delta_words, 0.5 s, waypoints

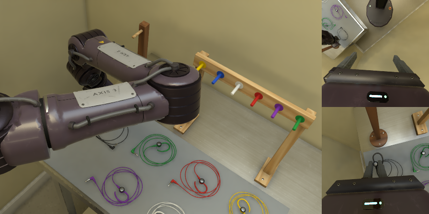R -83 795 675, 24 88 41, 72 12 -68, 15. L -433 411 544, 0 100 0, -99 0 -16, 110. Camera 911, 7 78 62, 100 -9 0

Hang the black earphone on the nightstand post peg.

R up 80 near 12 tipaway 18 ccw 26 tipright 13 close 7 L right 0 tipaway 0
